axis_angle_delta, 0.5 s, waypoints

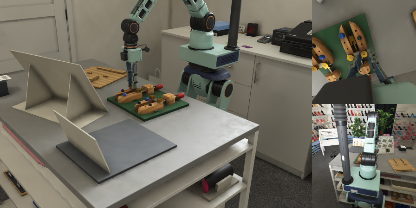R 525 -5 72, -1 1 -100, -9 -100 -1, 22. Base. Camera 1462 1218 638, -61 -68 -40, -75 66 1

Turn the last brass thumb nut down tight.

position: 0.1 0.0 -0.1; rotation: -0.02 0.01 -1.00 59.9; gripper: 1.3
base: 0.0 0.0 0.0
